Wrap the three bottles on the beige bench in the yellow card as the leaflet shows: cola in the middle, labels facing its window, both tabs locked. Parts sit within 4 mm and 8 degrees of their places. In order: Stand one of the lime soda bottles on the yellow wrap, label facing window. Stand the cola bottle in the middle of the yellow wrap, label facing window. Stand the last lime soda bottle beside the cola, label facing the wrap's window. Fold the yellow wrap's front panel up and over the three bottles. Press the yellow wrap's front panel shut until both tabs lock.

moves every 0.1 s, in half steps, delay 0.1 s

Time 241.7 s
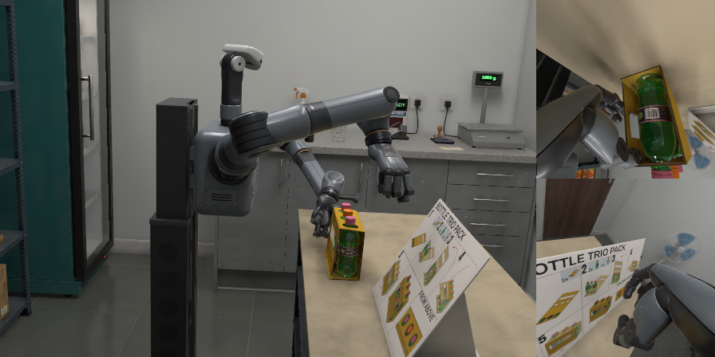C514 R581598601500600501531501405015t517525608i526568609m506544575r487540567e497558580 L556643693504485401544412515055t516489624i527418624m506417625r487460566e524599818

L502500500501500494500i500501500
hold
Lt499500500
hold
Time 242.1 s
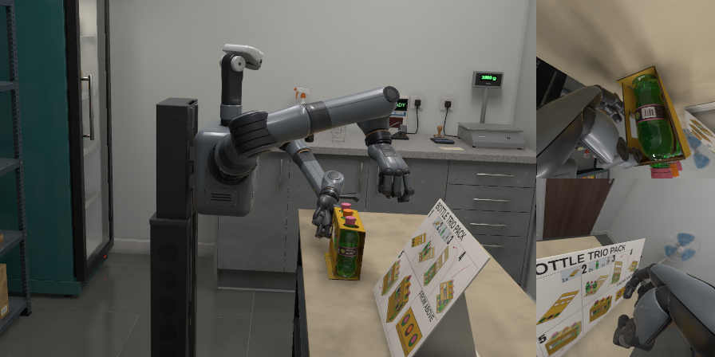C514 R581598601500600501531501405015t517525608i526568609m506544575r487540567e497558580 L557643693503484401540410516055t517489624i527418624m506417625r487460566e524599818

hold
L500502500i500500501
L500504500t498500500
L500506500
L500508500
L500508500
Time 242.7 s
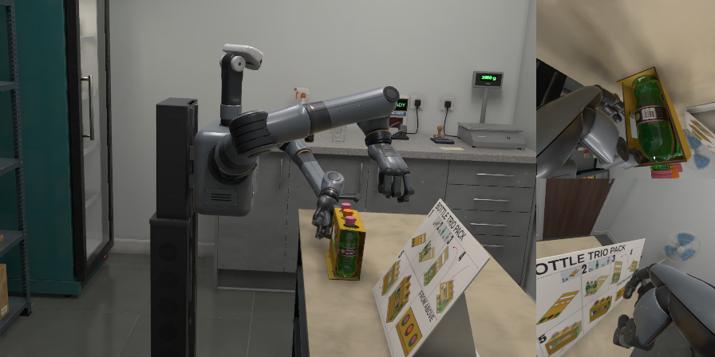C514 R581598601500600501531501405015t517525608i526568609m506544575r487540567e497558580 L557644693503484401540410516056t517490624i527417625m506417625r487460566e524599818

L498508500i500499499
L498510500e502498500
L500510500
L500508500
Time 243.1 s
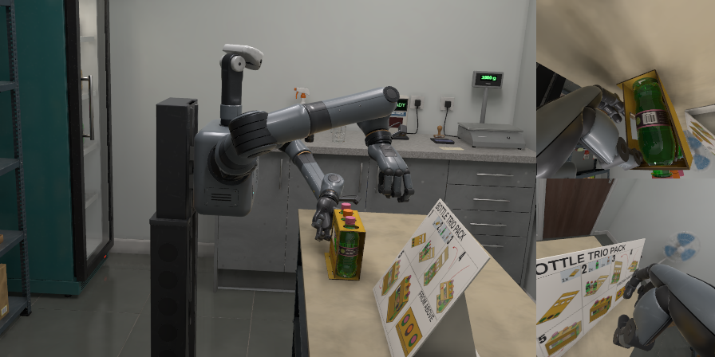C514 R581598601500600501531501405015t517525608i526568609m506544575r487540567e497558580 L557645693503484401540410516057t516491624i527418625m506417625r487460566e524600818

L500506500t499498499i500499500
L500506500
L500506500i500498500
Lt500497500
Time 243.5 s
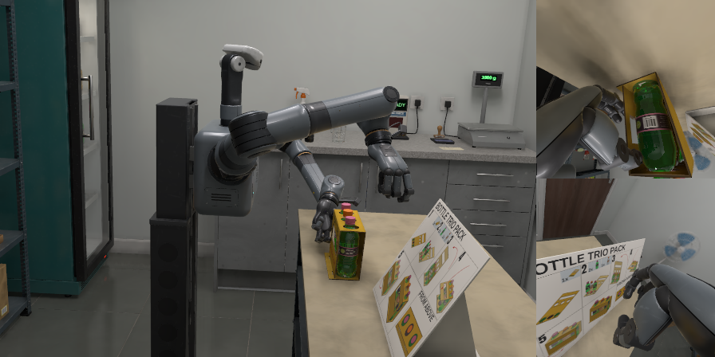C514 R581598601500600501531501405015t517525608i526568609m506544575r487540567e497558580 L557647693503484401540410516057t516491623i527417624m506417625r487460566e525601818

hold
hold
L498498502499500508500
L494498501501500516500t500497500
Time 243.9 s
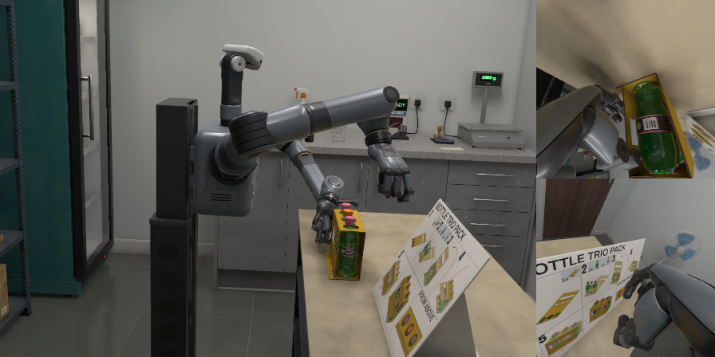C514 R581598601500600501531501405015t517525608i526568609m506544575r487540567e497558580 L557647693503484401541410516057t517490623i527416624m506417625r487460566e525601818

L492496503500500520500
L493496507500500520500t500498501i500501501
L494496520500500518500i500501500
L495496532501500516500
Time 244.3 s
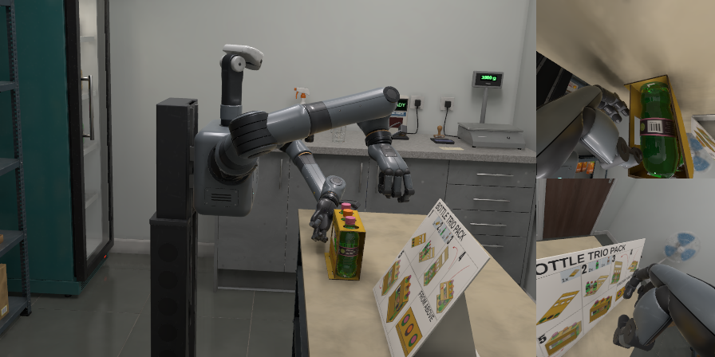C514 R581598601500600501531501405015t517525608i526568609m506544575r487540567e497558580 L556647695506486401554417515055t517489624i527416625m506417625r487460566e525600818

L495494550501500514500t499500500
L496490566499500512500t500501500
L497486576499500512500t500502500
L499484578499500510500
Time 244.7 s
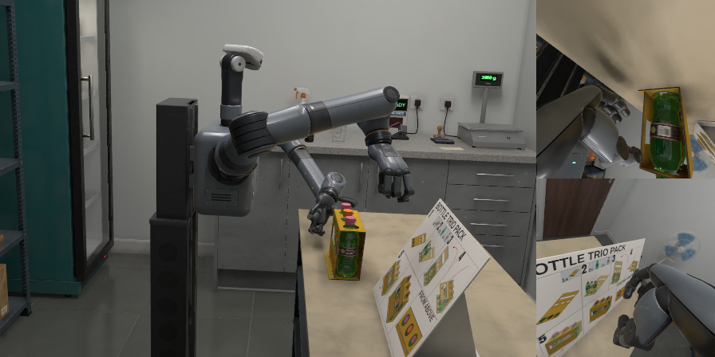C514 R581598601500600501531501405015t517525608i526568609m506544575r487540567e497558580 L555645707507487401562423515055t517488624i527417624m506417625r487460566e518595822

L499482570499500506500
L501480558500502504500
L500484542
L502490526
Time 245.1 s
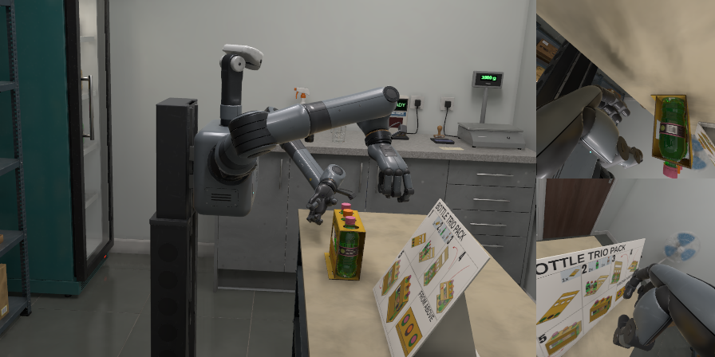C514 R581598601500600501531501405015t517525608i526568609m506544575r487540567e497558580 L555641721508488401566426514056t517489624i527417624m506417625r487460566e509586825

L501494512
hold
L500500500
hold
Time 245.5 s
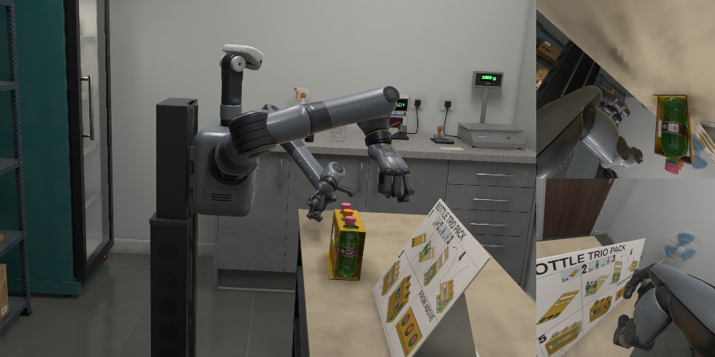C514 R581598601500600501531501405015t517525608i526568609m506544575r487540567e497558580 L555640723507487401566426514056t517490624i527417624m506417625r487460566e507584825

hold
hold
hold
hold
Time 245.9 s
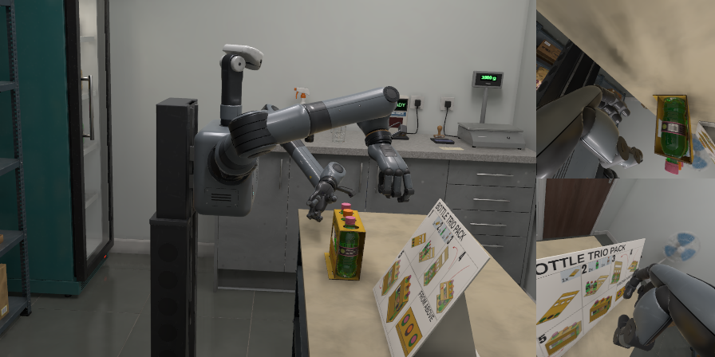C514 R581598601500600501531501405015t517525608i526568609m506544575r487540567e497558580 L555640723507487401566426514056t517490624i527417624m506417625r487460566e508584825

hold
hold
hold
hold
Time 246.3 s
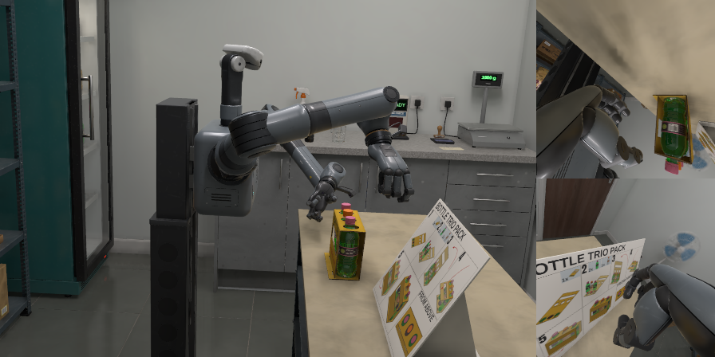C514 R581598601500600501531501405015t517525608i526568609m506544575r487540567e497558580 L555640723507487401566426514056t517490624i527417624m506417625r487460566e508584825

done
